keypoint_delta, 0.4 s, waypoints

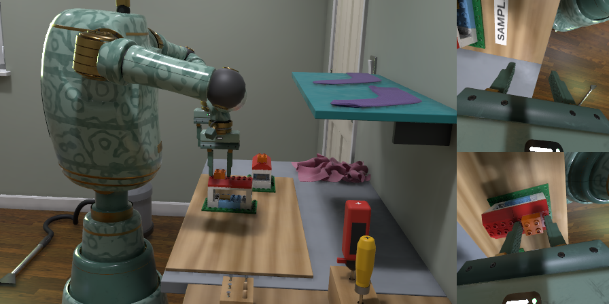R -14 433 1427, 1 100 0, -100 1 9, 42. L -53 420 1719, 0 100 1, -100 0 8, 63. Base. Camera 551, 1 25 97, 100 -2 0

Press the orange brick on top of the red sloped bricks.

R494469481499500500499500500 L500500501500501498500500497 B500500500
